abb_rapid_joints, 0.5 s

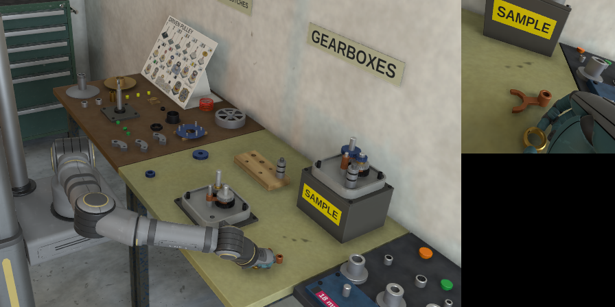R joints 105 90 83 73 -55 54 -16, 395 -406 2, 12 39 -91, 94 -35 -2, 13, tips 14 21 91, 14 56 92, 5 37 58. Torso joints 538. Base. Camera -259 -1198 947, 49 71 -51, 84 -54 6
MoveAbsJ [105.0,89.7,82.8,73.3,-55.0,53.6,-15.9], vmax, fine, tool0;
g_MoveTo 12.7;
Set_thumb [14.4,20.8,90.6];
Set_index [14.4,55.6,91.5];
Set_middle [5.3,36.7,58.0];
Set_torso [537.6];
Set_base [0.0,0.0,0.0];

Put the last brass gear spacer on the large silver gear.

MoveAbsJ [109.2,83.2,85.5,88.3,-55.9,51.7,-5.5], vmax, fine, tool0;
g_MoveTo 11.2;
Set_thumb [14.1,21.0,89.6];
Set_index [14.5,53.3,90.9];
Set_middle [5.3,36.7,57.8];
Set_torso [538.9];
Set_base [-0.2,0.0,0.0];
